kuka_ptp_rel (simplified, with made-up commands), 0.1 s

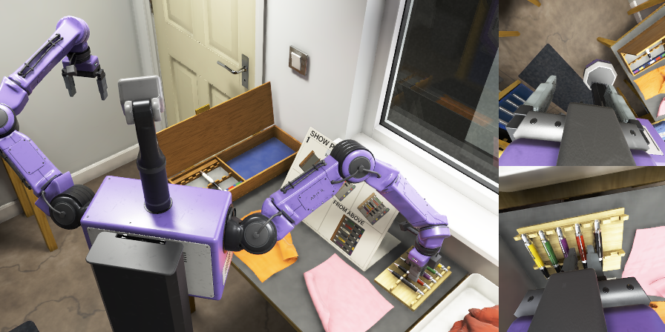R joints 137 40 -59 87 44 -52 53, 247 -701 48, 0 1 -100, -79 61 0, 21. L joints 155 53 50 84 -2 -141 79, 463 361 424, -1 0 -100, 0 -100 0, 94. Torso joints 724. Base. Camera -761 -372 1309, 74 13 -66, 18 -98 0

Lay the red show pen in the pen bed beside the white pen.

R: PTP_REL {A1 -0.25, A2 0.22, A3 0.30, A4 -0.09, A5 -0.07, A6 0.28, A7 -0.05}
